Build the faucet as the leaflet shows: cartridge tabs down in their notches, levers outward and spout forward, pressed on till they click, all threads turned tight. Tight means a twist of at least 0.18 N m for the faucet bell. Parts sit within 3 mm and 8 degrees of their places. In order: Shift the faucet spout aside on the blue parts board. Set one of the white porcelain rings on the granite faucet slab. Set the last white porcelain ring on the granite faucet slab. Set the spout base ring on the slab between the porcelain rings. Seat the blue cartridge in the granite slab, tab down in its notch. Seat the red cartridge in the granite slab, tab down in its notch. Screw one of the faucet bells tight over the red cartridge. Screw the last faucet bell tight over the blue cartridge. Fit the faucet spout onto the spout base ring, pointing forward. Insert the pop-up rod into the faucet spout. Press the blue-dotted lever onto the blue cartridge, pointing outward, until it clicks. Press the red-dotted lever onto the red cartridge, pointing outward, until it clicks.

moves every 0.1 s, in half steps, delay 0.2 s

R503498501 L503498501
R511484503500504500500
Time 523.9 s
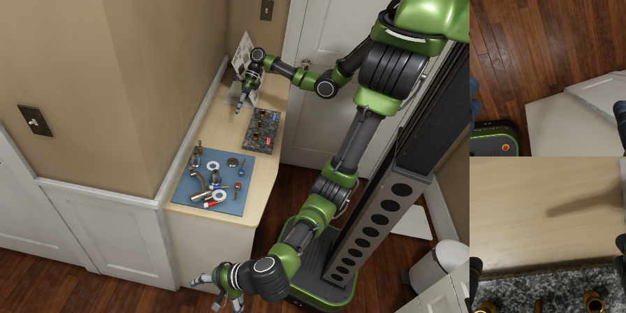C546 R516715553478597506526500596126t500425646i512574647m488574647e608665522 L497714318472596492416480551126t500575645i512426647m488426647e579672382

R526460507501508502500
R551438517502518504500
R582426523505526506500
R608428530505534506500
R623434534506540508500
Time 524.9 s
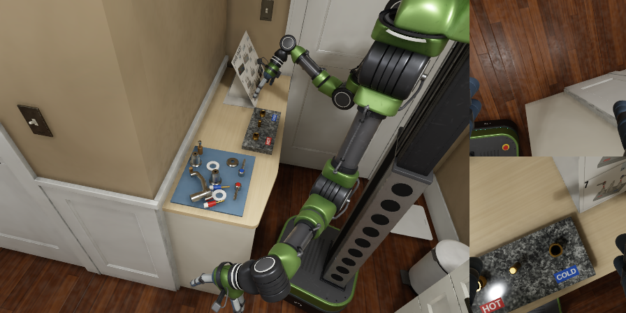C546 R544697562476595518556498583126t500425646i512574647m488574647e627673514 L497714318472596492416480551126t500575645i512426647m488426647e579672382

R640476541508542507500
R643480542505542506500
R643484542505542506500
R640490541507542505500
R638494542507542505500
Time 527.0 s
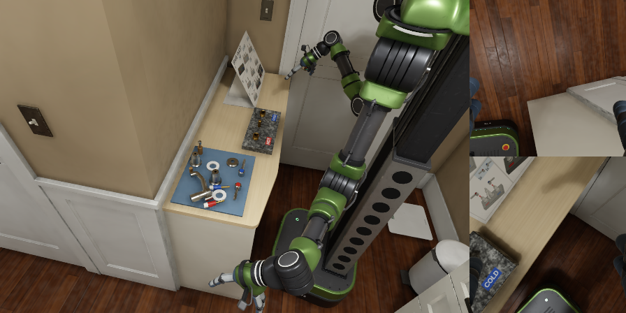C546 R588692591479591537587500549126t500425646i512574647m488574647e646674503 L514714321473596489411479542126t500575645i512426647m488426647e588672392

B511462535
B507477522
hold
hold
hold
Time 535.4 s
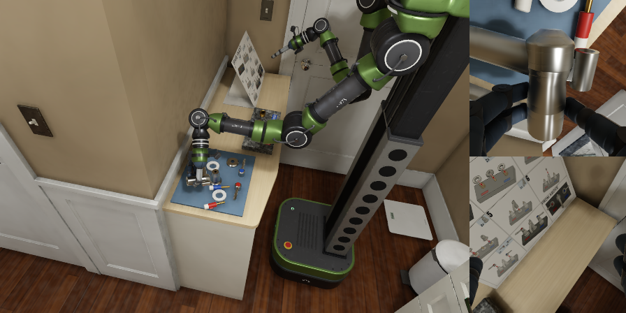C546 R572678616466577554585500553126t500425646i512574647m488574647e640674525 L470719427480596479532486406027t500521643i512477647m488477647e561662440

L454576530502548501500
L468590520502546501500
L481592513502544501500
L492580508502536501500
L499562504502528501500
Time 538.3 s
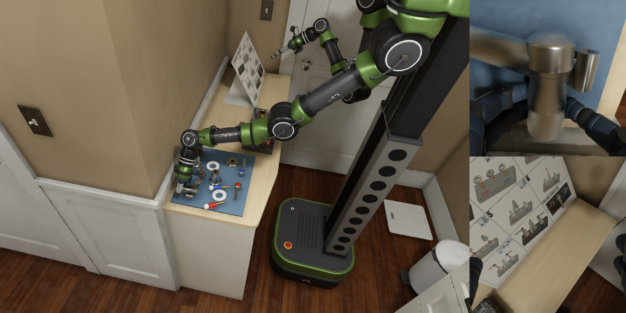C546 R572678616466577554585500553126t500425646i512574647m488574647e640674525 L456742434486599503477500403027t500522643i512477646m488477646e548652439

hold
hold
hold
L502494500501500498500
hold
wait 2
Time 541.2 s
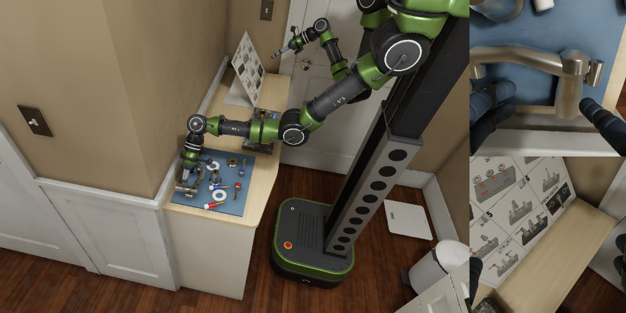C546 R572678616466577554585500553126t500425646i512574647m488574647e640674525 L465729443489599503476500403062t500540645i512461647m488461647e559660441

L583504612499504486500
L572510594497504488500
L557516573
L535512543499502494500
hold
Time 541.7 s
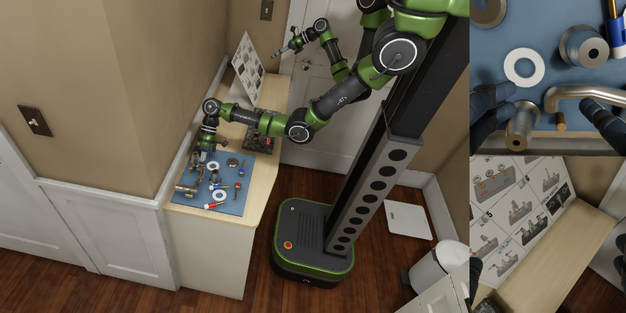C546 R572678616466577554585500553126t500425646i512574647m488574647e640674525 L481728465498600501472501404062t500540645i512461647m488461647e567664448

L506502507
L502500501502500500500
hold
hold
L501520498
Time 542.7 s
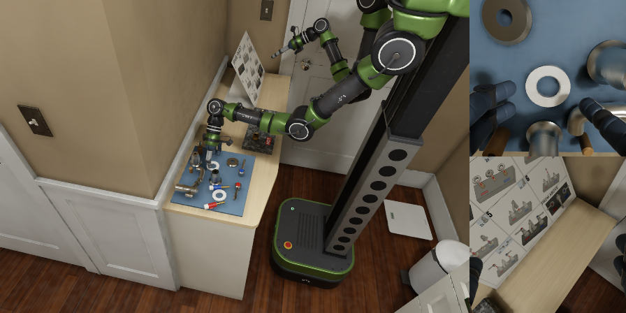C546 R572678616466577554585500553126t500425646i512574647m488574647e640674525 L485733471501600501471501404062t500540645i512461647m488461647e567663451

L501530498
hold
Lt500501500
hold
Li500499500
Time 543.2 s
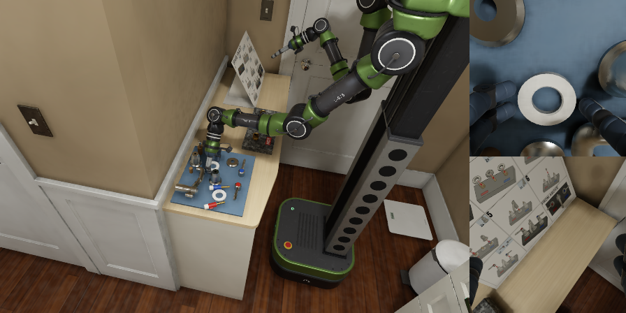C546 R572678616466577554585500553126t500425646i512574647m488574647e640674525 L485743471500600501471501404062t500540645i512461647m488461647e565662452

L503504497
hold
Lt500498500i500502500m500503500
Lt500495500i500505500m500505500
hold
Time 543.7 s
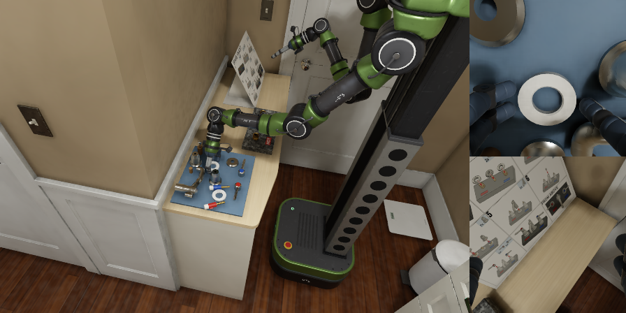C546 R572678616466577554585500553126t500425646i512574647m488574647e640674525 L485743471500600501471501404062t500540645i512461646m488461647e565662452

Lt500495500i500505500m500505500
Lt500495500i500505500m500505500
Lt500495500i500505500m500505500
Li500505500m500505500
Li500503500m500503500
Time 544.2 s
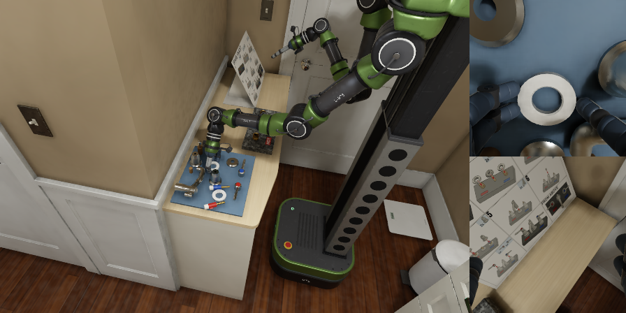C546 R572678616466577554585500553126t500425646i512574647m488574647e640674525 L485743470500600501471501404055t500537645i512465646m488465647e565662452

Lt500480495i500514497m500514497
Lt500466488i500525493m500526493
Lt500461483i500531489m500531489
Lt500463485
Li500530490m500529490
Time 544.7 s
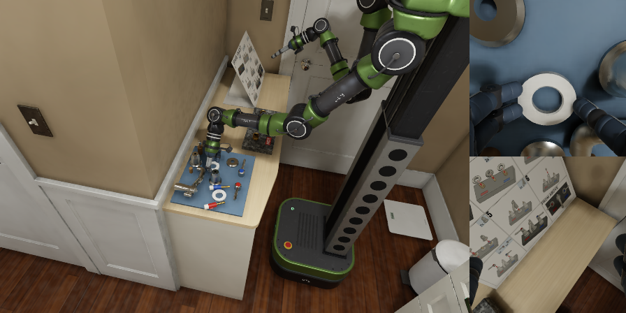C546 R572678616466577554585500553126t500425646i512574647m488574647e640674525 L485743471500600501471501404048t500533644i512467646m488468646e565662452

Lt500467486
Li500529490m500529490
hold
hold
hold
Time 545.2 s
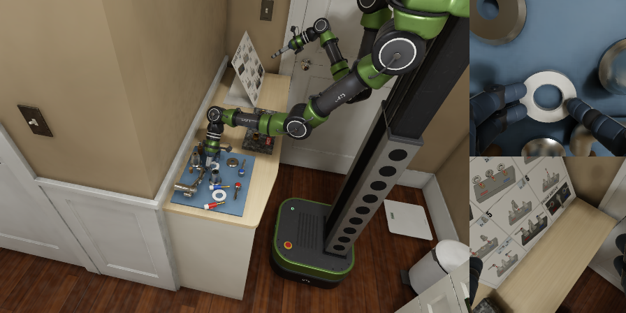C546 R573678616466577554585500553126t500425646i512574647m488574647e640674525 L485742471499600502471501404038t500527643i512471645m488473645e565662451

L505488497
L510466500500502498500
L525440517500510498500
L544422537500520500500
L572424559500530500500
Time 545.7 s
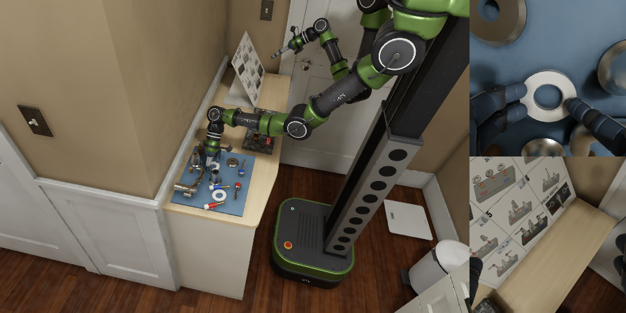C546 R572678616466577554585500553126t500425646i512574647m488574647e640674526 L485742471500600501471501404038t500527643i512472645m488473646e566663451

L588434573500534500500
L599448585500536500500
L602460590500538500500
L605470592500538500500
L605476592500538500500
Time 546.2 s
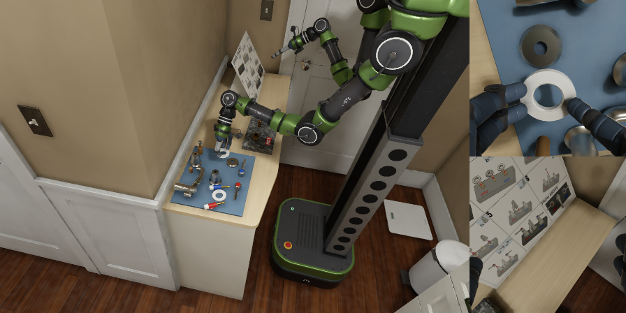C546 R573678616466577554585500553126t500425646i512574647m488574647e640674525 L496729480500600501457501410038t500527643i512472646m488473646e578668450

L607480591500538498500
L609484591500538498500
L607488591501538498500
L602494588502536500500
L588502575502530500500
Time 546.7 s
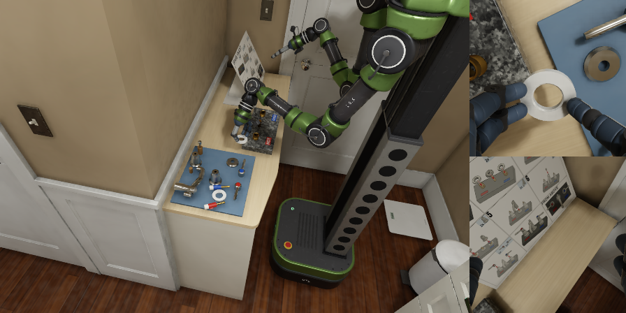C546 R572678616466577554585500553126t500425646i512574647m488574647e640674525 L518723500500600500433500426038t500527643i512472646m488473646e590671451

L568508558502522500500
L543508535502514500500
hold
hold
hold
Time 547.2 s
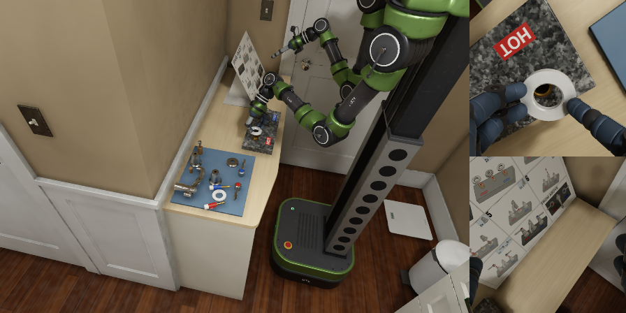C546 R572678616466577554585500553126t500425646i512574647m488574647e640674526 L533723514500600501421501439038t500527643i512472646m488473646e595672452

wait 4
L501500496
hold
hold
hold
L500512498506500499500
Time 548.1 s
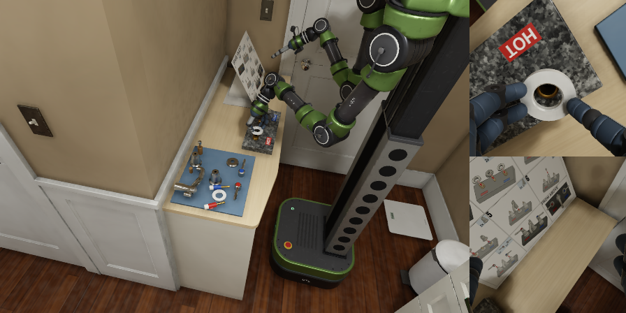C546 R572678616466577554585500553126t500425646i512574647m488574647e640674526 L535724515500600501419501441038t500527643i512472646m488473646e595672452

L500526500510500500500
L500536500512500499500
L500536498511500502500
L500534498
L500534498
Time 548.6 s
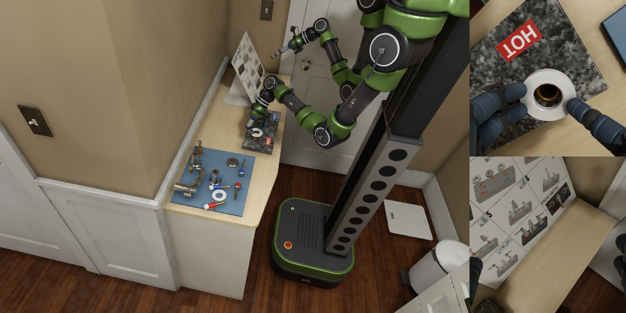C546 R572678616466577554585500553126t500425646i512574647m488574647e640674526 L535728515501600506419504441038t500527643i512472646m488473646e596672451

R501498498 L501536498
L501536498
hold
L501514498
hold
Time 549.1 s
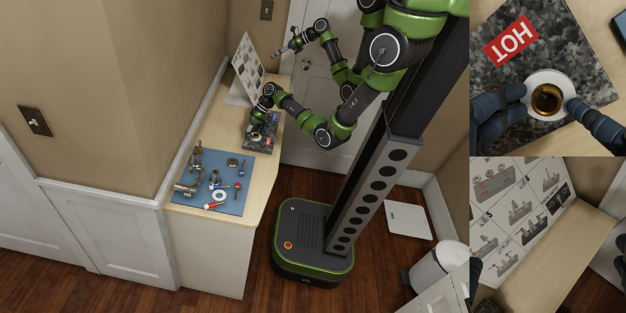C546 R572678616466577554585500553126t500425646i512574647m488574647e640674526 L535735516500600508419505441038t500527643i512472646m488473646e596673449

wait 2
Lt500467485i500529490
Lt500476491i500521494m500520493
Lt500497500i500503500m500502499
Lt500512502i500491501m500489500
Lt500515503i500488501m500487500
Lt500517503i500488501
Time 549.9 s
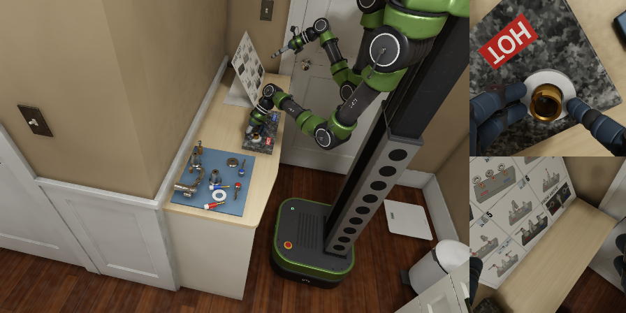C546 R572678616466577554585500553126t500425646i512574647m488574647e640674526 L535736515500600508419505441038t500527643i512471646m488473646e596672450

Lt500509501i500494500
Lt500501500i500499500m500498500
L502494500
L501474498
L500450492
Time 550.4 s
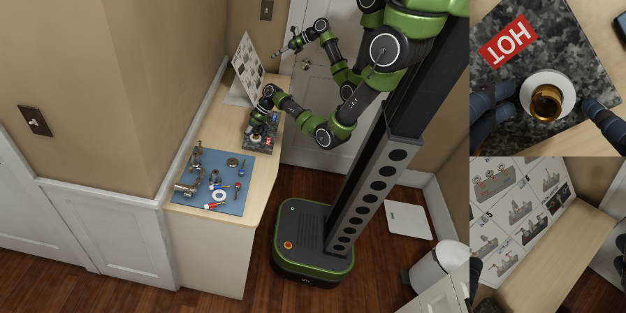C546 R572678616466577554585500553126t500425646i512574647m488574647e640674526 L535736515500600508419505441066t500543646i512460647m488460646e596673449

L488438466500502500500
L472438437500504500500
L458454403498506499500
L446470381498508500500
L441486368496510501500
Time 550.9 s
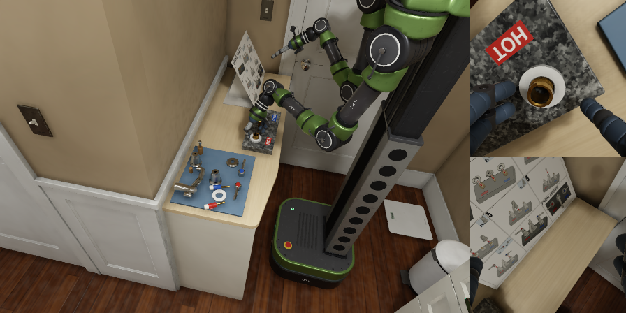C546 R572678616466577554585500553126t500425646i512574647m488574647e640674526 L534729513500600508419505442064t500541646i512460647m488460646e597673447

L438492365496510501500
L438496365496510501500
L439500367496510501500
L439502367496510501500
L439504367496510501500
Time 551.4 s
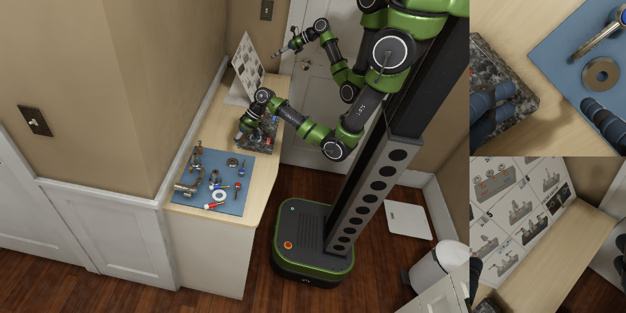C546 R572678616466577554585500553126t500425646i512574647m488574647e640674526 L521724488501600506415505447064t500541646i512460647m488460646e601675437

L438504365494510501500
L438506365495510503500
L438508365497510503500
L439512367497510503500
L439514369496510501500
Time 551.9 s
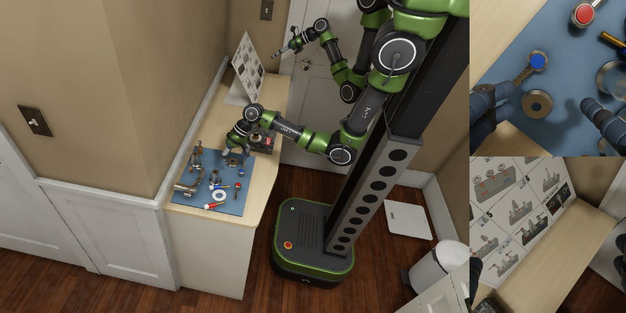C546 R572678616466577554585500553126t500425646i512574647m488574647e640674526 L509725461502600504412503453064t500541646i512460647m488460646e602675433

L442516374496510501500
L451518391496508501500
L463520414497506503500
L479516448
hold
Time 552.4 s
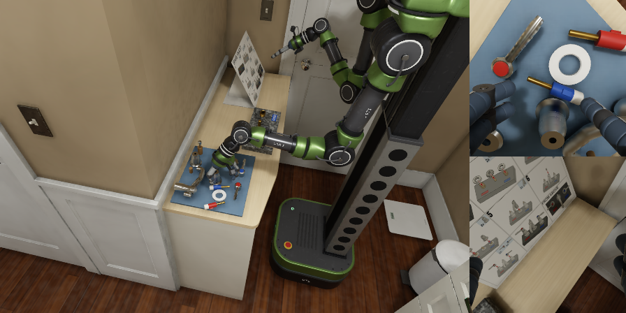C546 R572678616466577554585500553126t500425646i512574647m488574647e640674526 L497728436502600502409503459064t500541646i512460647m488460646e598675432

hold
hold
hold
hold
hold
hold
